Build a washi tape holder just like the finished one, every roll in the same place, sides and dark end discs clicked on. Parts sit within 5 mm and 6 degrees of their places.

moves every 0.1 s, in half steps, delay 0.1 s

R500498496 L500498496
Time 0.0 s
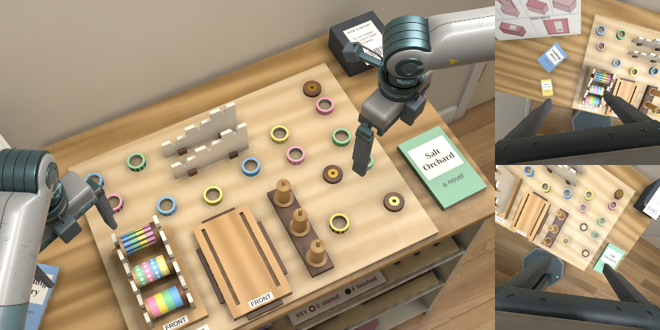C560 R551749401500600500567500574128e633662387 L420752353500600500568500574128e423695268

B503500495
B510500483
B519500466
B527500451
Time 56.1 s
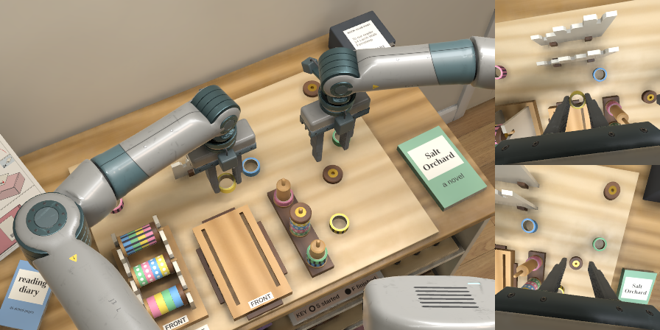C560 R533799430500600499590500543053e617727421 L479797409500600500590500543038e420720348

R532528569 L608446485
R520518546 L603462487
R510508525 L581482489
R505502512 L557494491500500498500
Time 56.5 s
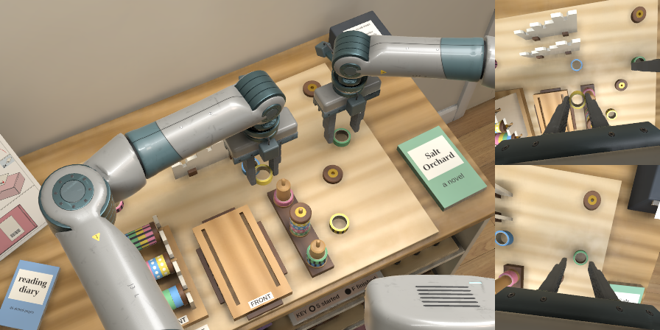C560 R539805443500600499590500543053e621730420 L498786407499600500590501543038e431713355

L533500493
L517502493
L506500497
hold
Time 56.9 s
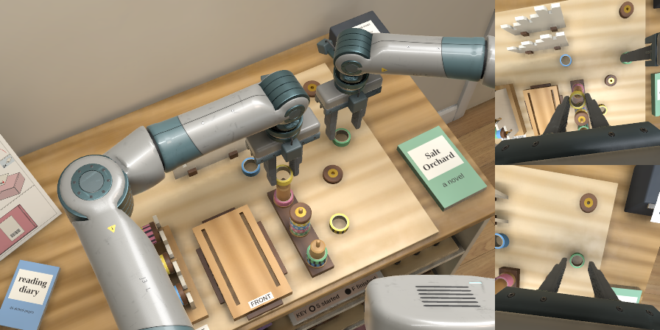C560 R540806445500600500590500543053e621730420 L506786406500600500590500543038e436713358

R500498498
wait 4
L498500496
R498496496
hold
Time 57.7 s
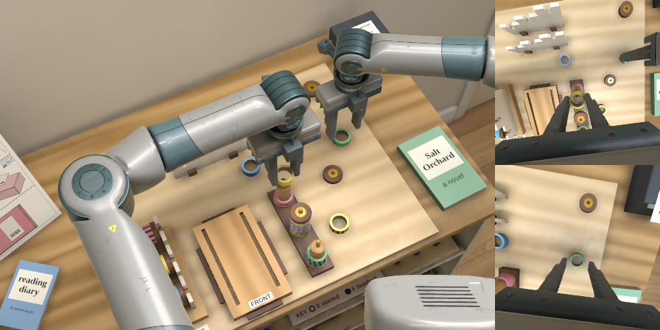C560 R540806445500600500590500543053e621730420 L507786406500600500590500543038e436713358

hold
R498498498
R498498498
hold
L498504498
L498518498
L498536498
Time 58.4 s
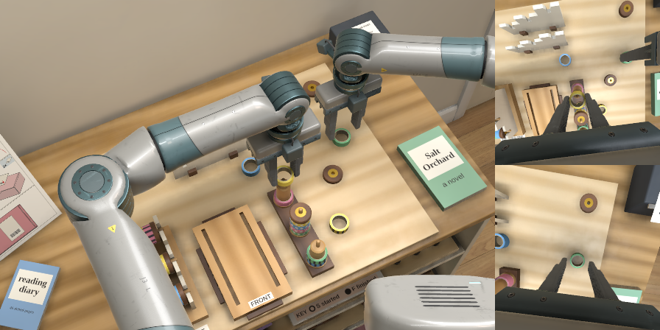C560 R540806445500600500590500543053e621730420 L507787406500600500590500543038e436713358

L498550498
L498558498
L498564498e504538504
L498560498e501534506
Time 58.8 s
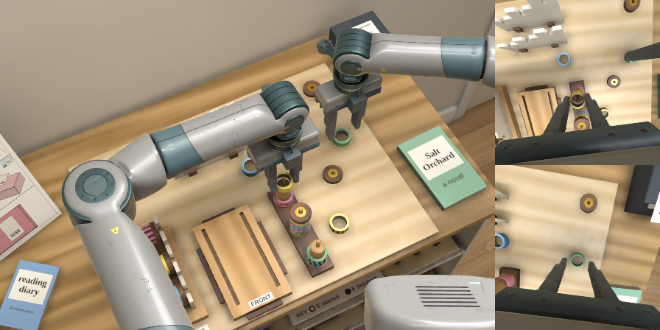C560 R540806445500600500590500543053e621730420 L506795406500600500590500543038e436719359

L500548496
L500534496
L500518498
L498508498502500500515
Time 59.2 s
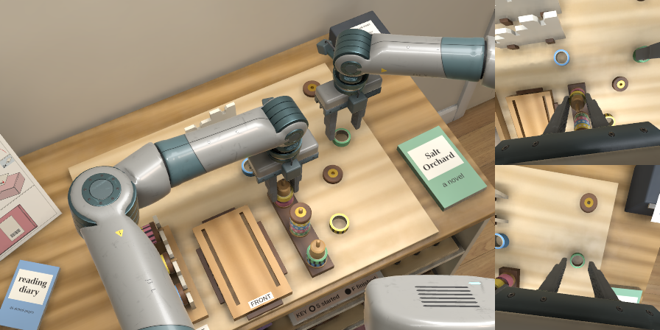C560 R540806445500600500590500543053e621730420 L506804406500600500590500543039e436724359

hold
hold
hold
L500490498
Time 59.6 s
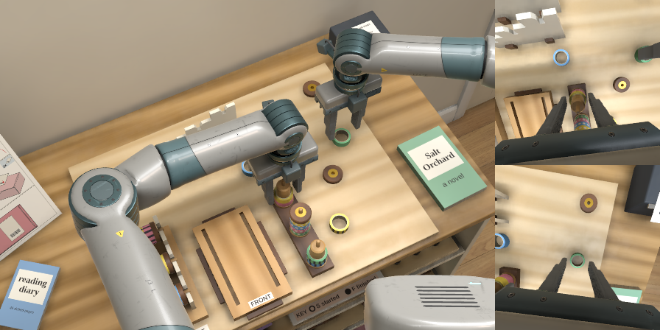C560 R540806445500600500590500543053e621730420 L506806406500600500590500543054e436724359

L500474498
R498506498 L498444500
R498520496 L494410501500502500500
R498532496 L488400503500510500500
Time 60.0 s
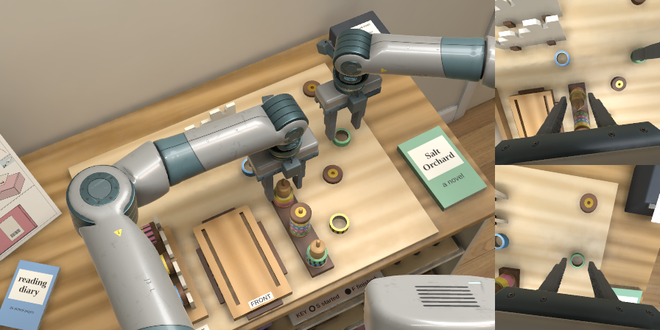C560 R540807445500600500590500543053e621730420 L506800406500600501590500543054e436722359

R498538496 L485418507500524500500
R498534498 L481442508500538500496e495466494
R498526498 L477454512500544500500
R500512498 L471460516500546500496
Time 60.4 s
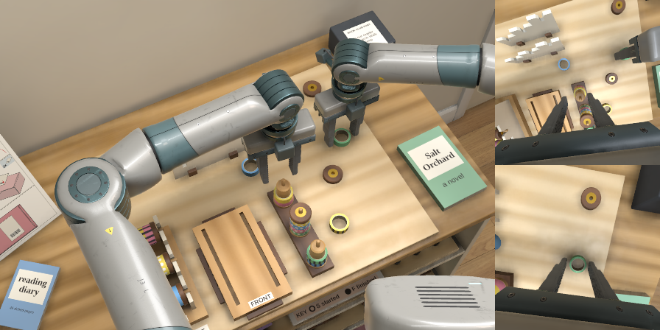C560 R539814445500600500590500543053e620733420 L504786408500600501596500528050e435714358

L468466517500546500500
R500498498500500500483 L464474519500546500496
R500498498 L460480523500546502500
L458486523500546502497
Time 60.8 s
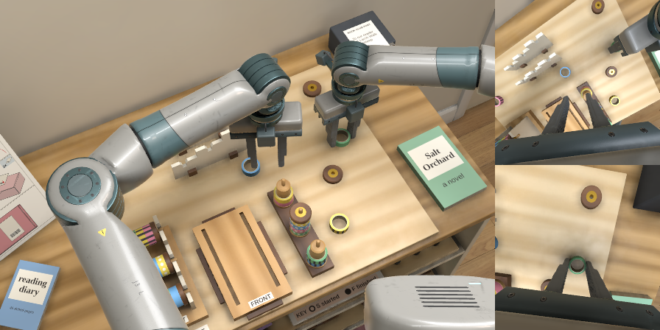C560 R540815445500600500590500543039e620734420 L498780412500600500600500499042e433711356

L458492525500546500500
R498490496500500498497 L458498525500546500496
R498474496 L458502525500544500500
R491450489 L458504525502544500496
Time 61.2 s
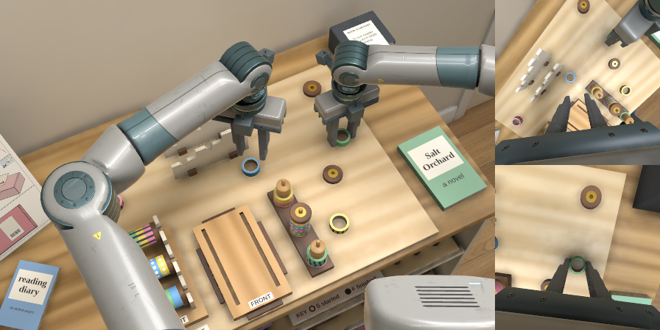C560 R540814445500600500590500543038e620734420 L490779416500600500596500471035e431712355

R478424474 L460508523502546500500
R460412452 L460510523502546500500e496512500
R441414433 L460512523500546500500e498512500
R431426418 L458514523500546500500e502508502
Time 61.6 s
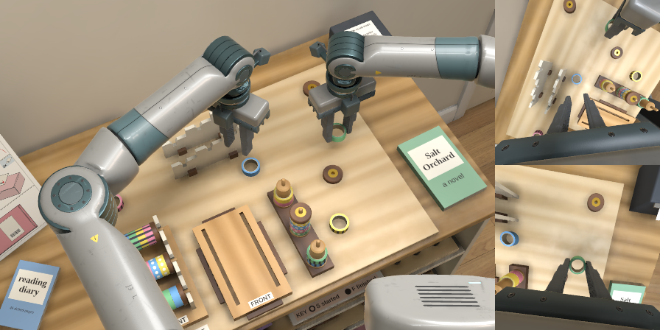C560 R535801440500600500590500543038e619729421 L483781421500600500583500445031e429714355

R423436411e435468511 L460518523500546500500e502514502
R422446407e427470510 L460518523502546500497
R420450407 L462518523502546500500
R422460405 L462520521502544502500
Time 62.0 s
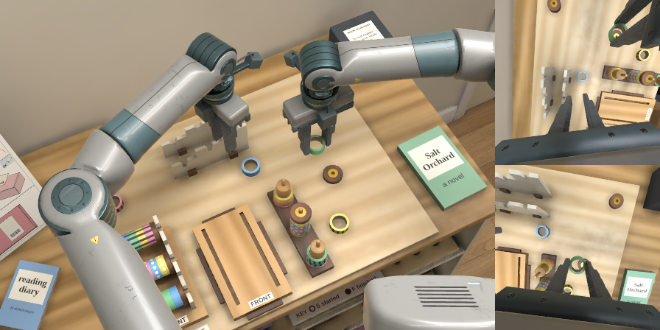C560 R522790424501600500590499543038e608722423 L476784426501600499564499423028e429716354

R423470409 L464522519502542502500
R436482424 L468524517500534500500
R453490444 L470522518
R471498465 L475518516
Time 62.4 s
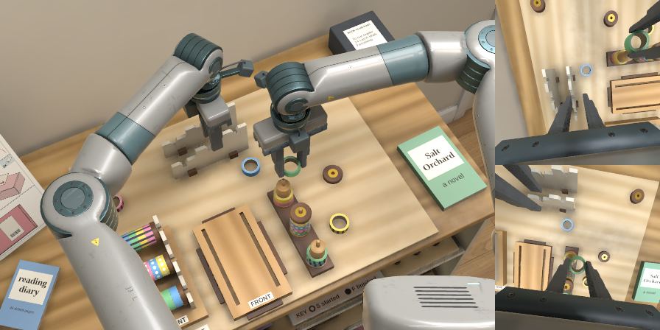C560 R509786410501600500590499543038e593719423 L469789430501600499544499410028e429719355

R486502481 L483512511
R495504490 L492508503502500502500
L496502500
R500500498500500502500
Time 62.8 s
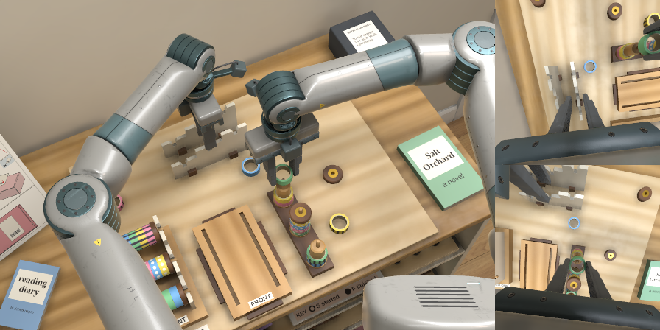C560 R506786406501600500590499543038e589719423 L467791432500600499543499410028e429721355

hold
hold
hold
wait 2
L502498498
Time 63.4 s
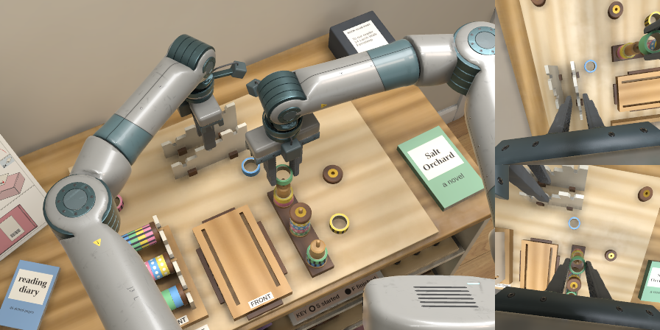C560 R506786406500600500590500543038e589720423 L466791432500600500543500410028e429721355

hold
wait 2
R502516496 L502510496500500500497
R502534496 L502528496500500500494
R502554496 L502554498
